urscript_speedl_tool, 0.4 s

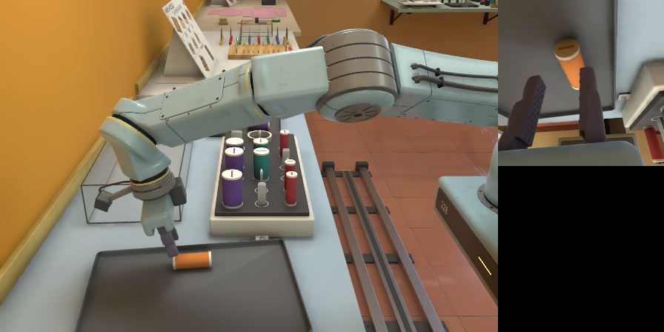R -130 452 683, 22 98 3, -13 0 99, 34. Base. Camera 514, 0 43 90, 100 0 0

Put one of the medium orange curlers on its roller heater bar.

speedl(in_tool([0.005, 0.002, 0.044, -0.02, -0.06, 0.00]), a=5)
rq_move(133)
set_base([0.000, 0.000, 0.000])
